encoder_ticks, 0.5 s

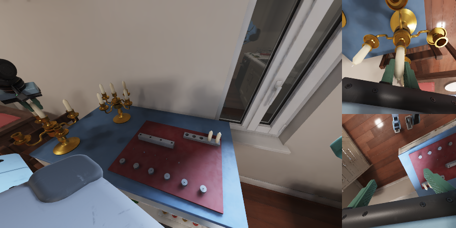R joints 140 34 -67 109 128 -116 89, 335 -147 480, 0 0 -100, 0 100 0, 110. L joints 77 112 -58 73 90 -77 39, 238 836 284, 11 32 -94, -95 31 0, 20. Torso joints 446. Base. Head 30 36. Camera 166 44 584, 70 40 -59, 50 -87 0
3636,2435,1289,3284,3500,733,3056,110,2923,3317,1387,2882,3070,1177,2488,20,446,0,0,2048,2390,2462

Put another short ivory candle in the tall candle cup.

3636,2435,1289,3284,3500,733,3056,110,2927,3318,1359,2889,3075,1200,2494,0,446,0,0,2048,2390,2462
